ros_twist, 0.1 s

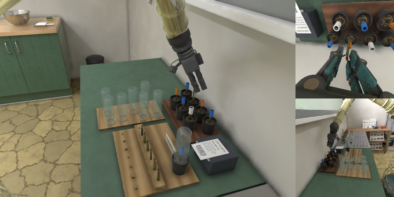R 856 -473 219, 27 -37 -89, 81 59 0, 19. Base. Camera 133 -760 644, 66 51 -55, 62 -79 1

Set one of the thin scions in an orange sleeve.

twist: {linear: {x: 0.110, y: -0.088, z: -0.007}, angular: {x: 0.00, y: 0.00, z: 0.00}}
gripper: {position: 0.018}
cmd_vel: {linear: {x: 0.000, y: 0.000}, angular: {z: 0.00}}
